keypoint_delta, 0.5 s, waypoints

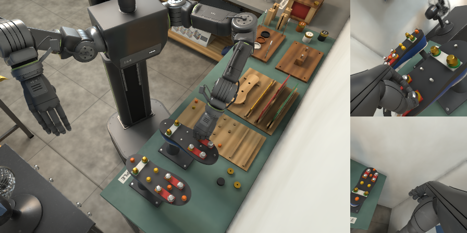R -284 538 362, 0 100 0, 52 0 -85, 81, tips 13 -10 103, 18 89 104, 3 90 105, -11 90 102, -24 88 86. L 103 811 459, 2 100 2, 61 -3 79, 5, tips 14 -28 105, 13 -53 105, 6 -37 53, -8 -36 48, -19 -35 43. Base. Camera 1015, 1 83 55, 100 -2 0

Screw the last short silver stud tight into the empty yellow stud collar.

R500500499499500501499501501 L502501500491500504499499489t500502500i500498500m500500501r500500501l500500501 B500500500
